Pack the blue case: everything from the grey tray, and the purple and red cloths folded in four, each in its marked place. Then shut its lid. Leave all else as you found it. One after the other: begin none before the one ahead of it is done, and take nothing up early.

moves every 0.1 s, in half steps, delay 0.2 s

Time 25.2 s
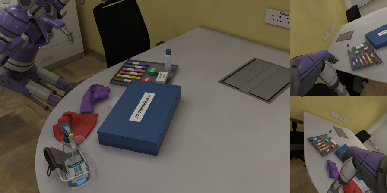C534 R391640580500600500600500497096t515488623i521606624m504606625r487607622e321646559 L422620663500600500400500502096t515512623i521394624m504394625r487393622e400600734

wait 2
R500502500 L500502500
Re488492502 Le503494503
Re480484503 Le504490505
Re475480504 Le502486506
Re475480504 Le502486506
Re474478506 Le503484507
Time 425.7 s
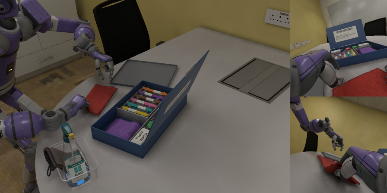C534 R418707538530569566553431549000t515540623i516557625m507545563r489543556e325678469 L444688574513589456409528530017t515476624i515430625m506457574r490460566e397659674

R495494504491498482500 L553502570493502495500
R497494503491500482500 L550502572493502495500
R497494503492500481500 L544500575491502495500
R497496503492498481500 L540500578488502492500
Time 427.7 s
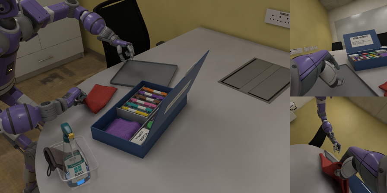C534 R418700541547573550530434568000t516540623i516557625m507545563r489543556e324675466 L467688616523577440416546528017t515476624i515430625m506457574r490460566e381636692

R503476516478496502500e535456482
R504478517480496503500e537458486
R504478517480498503500e538460490
R504482517480498503500t501515494e536470497
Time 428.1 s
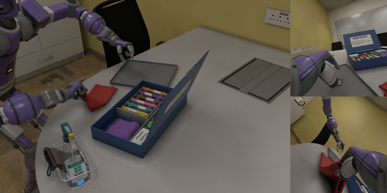C534 R418695544545580539529446579000t516539623i516557625m507545563r489543556e332665462 L467688616523577440416546528017t515476624i515430625m506457574r490460566e381636692

R505482519478496502500e537476501
R505484519478496502500
R505484522480498503500
R505486522480500503500
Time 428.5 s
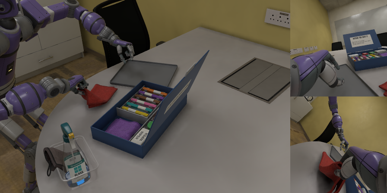C534 R419692547543586527528459587000t516539623i516557625m507545563r489543556e339658461 L467688616523577440416546528017t515476624i515430625m506457574r490460566e381636692

R506486521478498502500
R506488521478498502500
R506492521480498503500
R506492523480498503500
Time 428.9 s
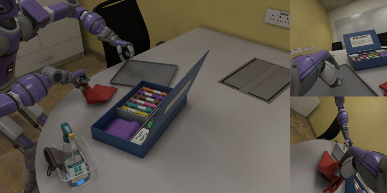C534 R420689551541590514528473592000t516539623i516556625m507545563r489543556e348657464 L467688616523577440416546528017t515476624i515430625m506457574r490460566e381636692

R504494525478498502500
R505496529480498503500
R507498528481498505500e552482530
R506498523485500504500
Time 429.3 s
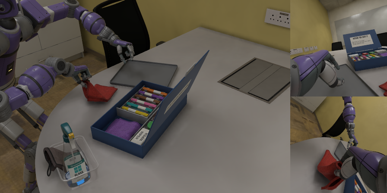C534 R421688555539592501527488595000t517539623i516556625m507545563r489543556e357655468 L467688616523577440416546528017t515476624i515430625m506457574r490460566e381636692

R504500517488500502500
hold
R500500503498500501500
hold
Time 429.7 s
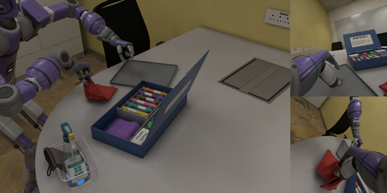C534 R422688559537593492527498596000t517539624i516556625m507545563r489543556e366652474 L467688616523577440416546528017t515476624i515430625m506457574r490460566e381636692

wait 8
R503500503497496500500
R505500509494492502500
R508502514491488502500
R510502515488484502500
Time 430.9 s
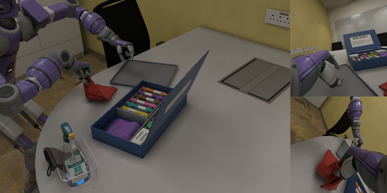C534 R422688559537593491526499596000t517539624i516556625m507545563r489543556e367652475 L467688616523577440416546528017t515476624i515430625m506457574r490460566e381636692

R510502515488482502500
R508500517488482502500
R509502518487484503500
R511504520487484503500
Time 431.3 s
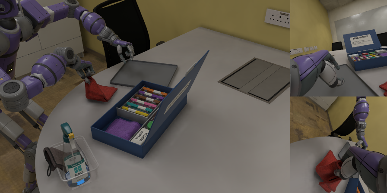C534 R424688562536592488516506599000t517539624i516556625m507545563r489543556e372650479 L467688616523577440416546528017t515476624i515430625m506457574r490460566e381636692

R511506520488484502500
R509506518487484500500
R509506521487486500500
R509508524489488499500
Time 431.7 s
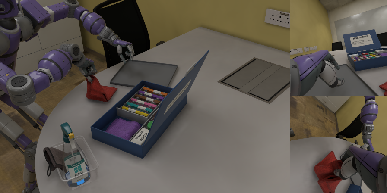C534 R426689566536592484504515599000t517539624i516556624m507545563r489543556e377648484 L467688616523577440416546528017t515476624i515430625m506457574r490460566e381636692

R507510525490492500500e522488531
R506510523492494499500
R505508522492496499500
R504506515494498499500
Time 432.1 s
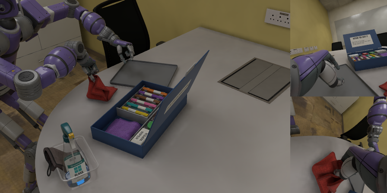C534 R428691570538590480495523597000t518539624i516556624m507545563r489543556e382646491 L467688616523577440416546528017t515476624i515430625m506457574r490460566e381636692

R502502509
R500502503
hold
hold
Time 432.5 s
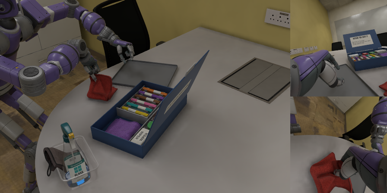C534 R429692574539589477494528596000t518539624i516556624m507545563r489543556e385645495 L467688616523577440416546528017t515476624i515430625m506457574r490460566e381636692

hold
hold
hold
hold
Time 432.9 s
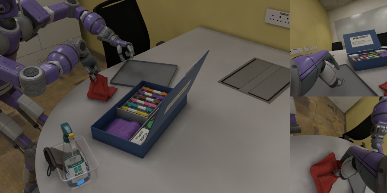C534 R429692574539589477494527596000t518539624i516556624m507545563r489543556e385645495 L467688616523577440416546528017t515476624i515430625m506457574r490460566e381636692

hold
hold
hold
hold
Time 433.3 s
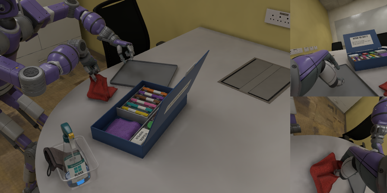C534 R429692574539589477494527596000t518539624i516556624m507545563r489543556e385645495 L467688616523577440416546528017t515476624i515430625m506457574r490460566e381636692

hold
R501500502500504500500
R501502504500508500500
R501502507500514500500
R500504510500518500500
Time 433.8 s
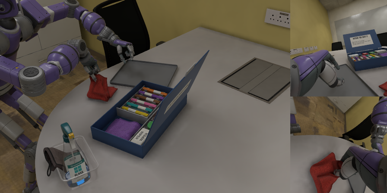C534 R429692574539589477495527596000t518539624i516556624m507545563r489543556e385645495 L467688616523577440416546528017t515476624i515430625m506457574r490460566e381636692

R500504510500522500500
R499504511498522501500
R500506513498522501500
R503508513497520500500
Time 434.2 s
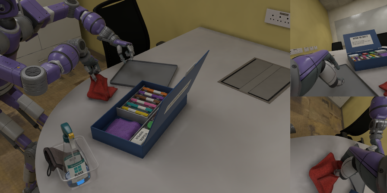C534 R429693575536589472506527596000t517539624i516556624m507545563r489543556e386646497 L467688616523577440416546528017t515476624i515430625m506457574r490460566e381636692

R501508514497520500500
R501508514496520501500e505528529
R502506512497516500500e499548531
R501506507497512500500e494550525
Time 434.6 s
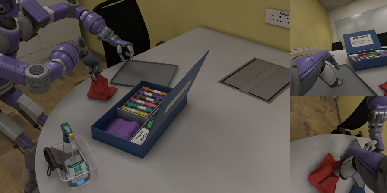C534 R429694578530589466521529593000t517538624i516556624m507545563r489543556e387647502 L467688616523577440416546528017t515476624i515430625m506457574r490460566e381636692

R500502503
hold
R500500500500500500500
R500500500
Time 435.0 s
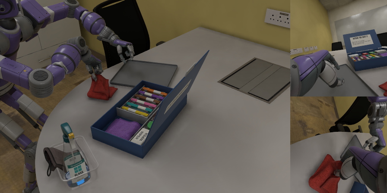C534 R429695579527588461529531591000t517538624i516556624m507545563r489543556e387655507 L467688616523577440416546528017t515476624i515430625m506457574r490460566e381636692

hold
R501500502
R501504504497500500500
R502510506494500502500
R502516509490500503500
R502520512488500504500
